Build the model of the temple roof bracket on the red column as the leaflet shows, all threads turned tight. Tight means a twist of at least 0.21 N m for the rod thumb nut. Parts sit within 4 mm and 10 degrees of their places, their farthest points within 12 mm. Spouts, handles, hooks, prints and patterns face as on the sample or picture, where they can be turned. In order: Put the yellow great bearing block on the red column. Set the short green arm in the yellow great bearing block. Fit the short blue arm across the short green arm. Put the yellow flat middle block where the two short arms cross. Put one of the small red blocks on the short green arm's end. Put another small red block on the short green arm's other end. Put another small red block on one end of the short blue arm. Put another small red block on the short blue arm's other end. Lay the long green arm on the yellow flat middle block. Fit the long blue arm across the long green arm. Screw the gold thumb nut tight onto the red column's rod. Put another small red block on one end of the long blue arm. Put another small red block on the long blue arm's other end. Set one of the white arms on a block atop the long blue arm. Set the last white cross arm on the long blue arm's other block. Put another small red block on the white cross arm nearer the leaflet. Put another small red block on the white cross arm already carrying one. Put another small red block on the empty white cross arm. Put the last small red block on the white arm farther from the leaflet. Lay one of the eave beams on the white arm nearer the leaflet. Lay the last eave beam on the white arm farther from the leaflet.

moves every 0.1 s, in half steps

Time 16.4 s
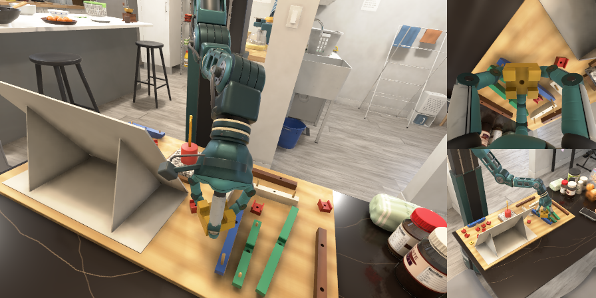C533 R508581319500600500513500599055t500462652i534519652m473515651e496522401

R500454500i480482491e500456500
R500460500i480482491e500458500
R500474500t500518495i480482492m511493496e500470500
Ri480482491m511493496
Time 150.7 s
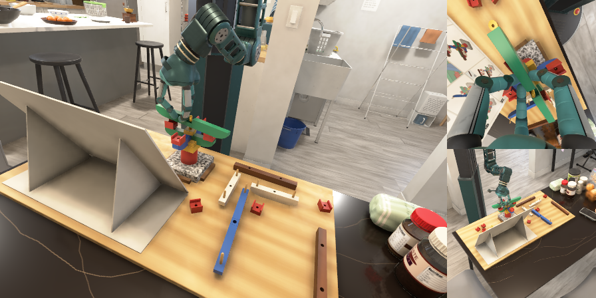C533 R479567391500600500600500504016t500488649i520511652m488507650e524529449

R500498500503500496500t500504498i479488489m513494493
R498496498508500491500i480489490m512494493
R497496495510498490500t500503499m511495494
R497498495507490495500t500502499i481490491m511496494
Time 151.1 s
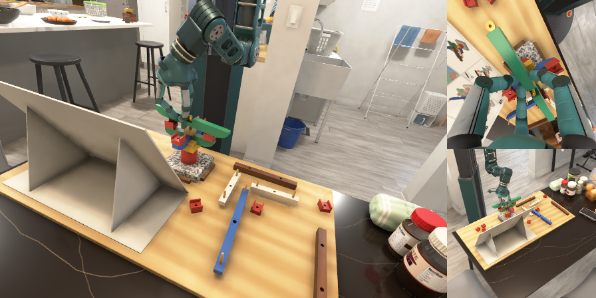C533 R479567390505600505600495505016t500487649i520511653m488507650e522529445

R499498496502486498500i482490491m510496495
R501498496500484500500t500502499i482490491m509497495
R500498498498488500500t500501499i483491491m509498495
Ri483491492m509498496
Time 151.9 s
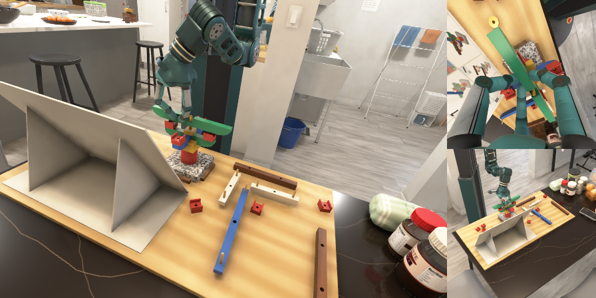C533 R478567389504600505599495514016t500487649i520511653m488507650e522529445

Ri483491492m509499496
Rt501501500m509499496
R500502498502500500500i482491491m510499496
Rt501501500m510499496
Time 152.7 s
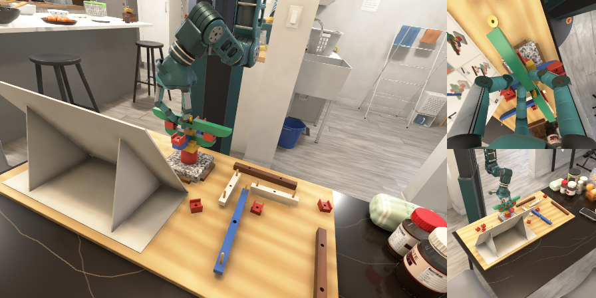C533 R478568389505600506599494514017t500486649i520511653m488507650e522529445

Rt501500500i483491492m508501497
Rt500503499i484491493m508496496
R500498500t500503498i483490492
Rt500503498m508495495
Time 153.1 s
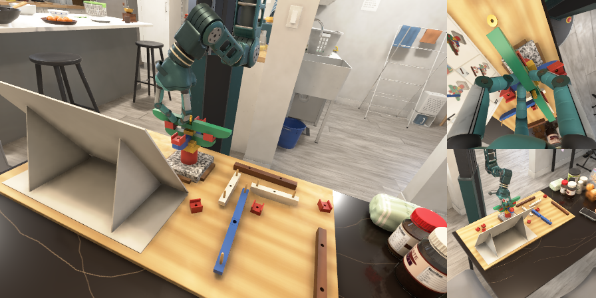C533 R478569389506600506599494514016t500487649i520511653m488507650e522529445

Ri484491492
Rt500502499
R500502500t500503499i483490491m509495495
R500508500i482490491
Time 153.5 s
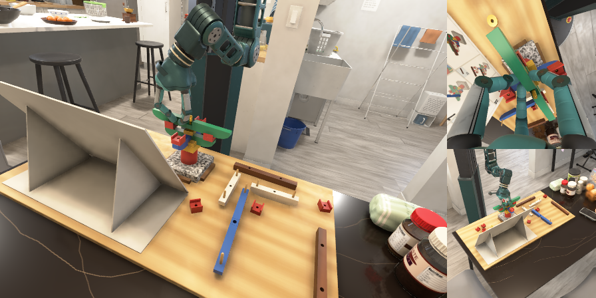C533 R478569389506600506599494514016t500487649i520512653m489507650e522529445

R500510500
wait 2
Ri483490492
Rt500499500i488493494m504498498
Rt500492502i496498498m495503501
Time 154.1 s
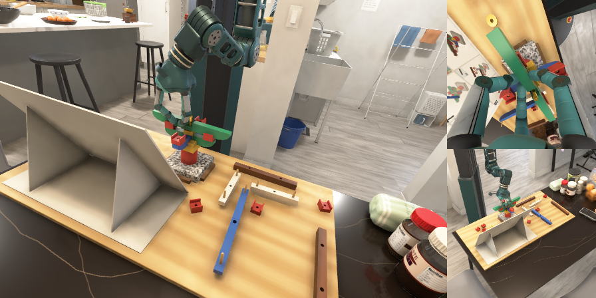C533 R478570389506600506599494514016t500487649i520512653m489507650e522529445

Rt500488504i502501500m490506503
Rt500488503i503502500m489506503
Rt500490503m490506502
Rt500492502m496502501
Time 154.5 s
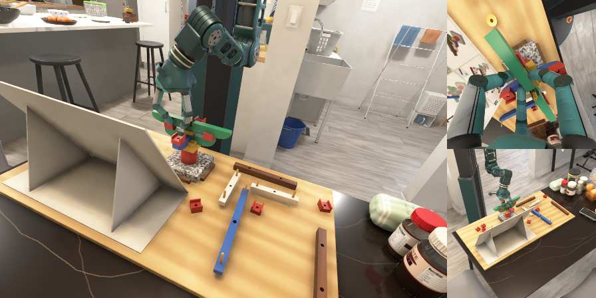C533 R478570389506600506599494514035t500475652i522513653m478513652e522529445

Rt500497501
Rt500501500
Rt500503499m501499500
hold
hold
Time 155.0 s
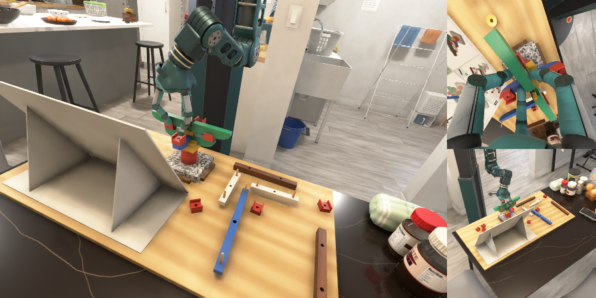C533 R478570389506600506599494514036t500474652i523513653m477513653e522529445

R500474500t500497500i503502500m497502500
R501448496
R510428480498492500500t500497500
R523430458498482500500
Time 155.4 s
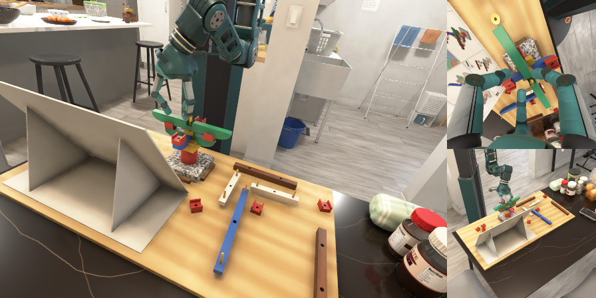C533 R480560387505600505598494518043t500471652i526515653m474515653e520529442

R539464428498472500500
R551508406498466500500
R557542397496464499500
R557556397494468499500
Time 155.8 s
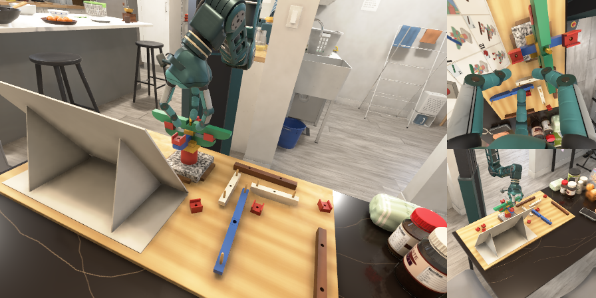C533 R490562368504600505591494540043t500470652i526515653m474515653e518529433

R554562401496472501500
R554564403496474501500
R552566402494476501500
R552566402494480501500
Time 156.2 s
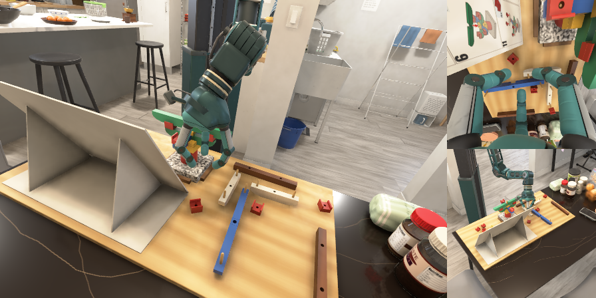C533 R501575348502600503583496556043t500470652i526515653m474515653e518527423

R551562404496484501500
R548558410496486501500
R544554419496486501500
R539550428496488501500
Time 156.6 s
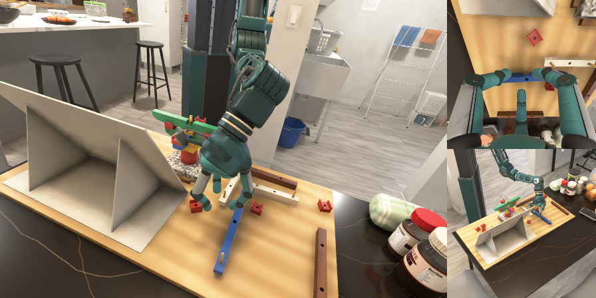C533 R511586330501600502576498564043t500470652i526515653m474515653e521523408

R530540443496492501500
R523530456
R516520471498496500500
R512512480
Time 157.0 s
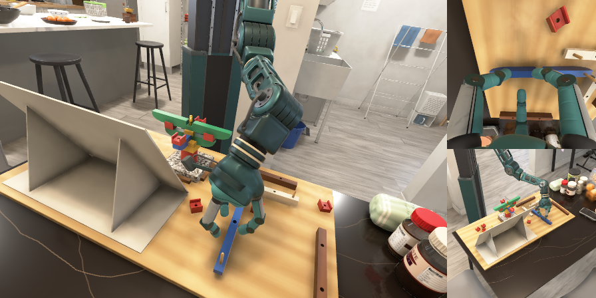C533 R515592322501600501574499567043t500470652i526515653m474515653e523518398

R506506491
R501502496498500502500
hold
hold
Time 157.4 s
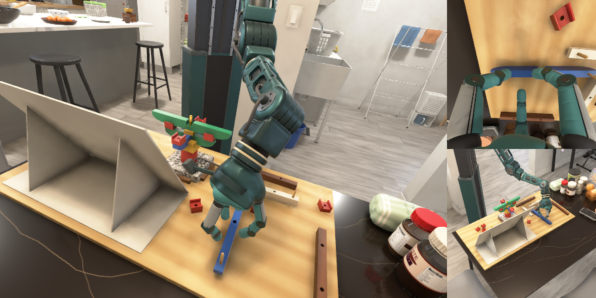C533 R515592321500600500574500567043t500470652i526515653m474515653e523517397

R500518500
R500538502
R500542502
R500534500
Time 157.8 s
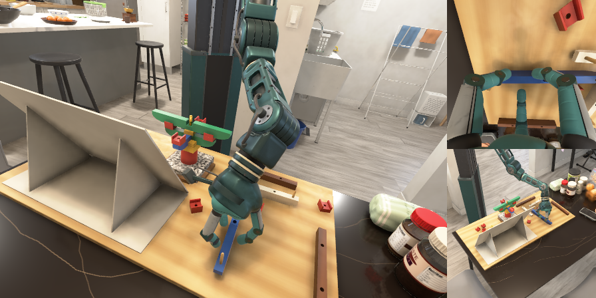C533 R515599321500600500574500567043t500470652i526515653m474515653e523516394

R500526500
R500520500
R502514498
R504510499
